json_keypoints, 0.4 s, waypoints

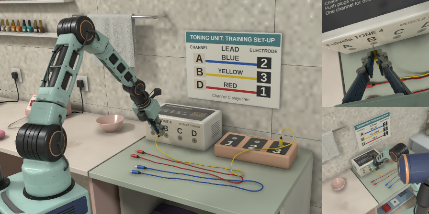R 636 193 87, 52 14 -84, 26 -97 0, 11. Camera -418 -1038 728, 62 72 -31, 74 -67 -6
{"arm": {"points": [573.0, 176.1, 187.4, 631.7, 208.2, 86.6, 639.9, 177.9, 86.6]}}

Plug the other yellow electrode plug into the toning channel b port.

{"arm": {"points": [598.8, 183.1, 204.3, 639.6, 204.6, 93.1, 644.9, 185.3, 93.1]}}
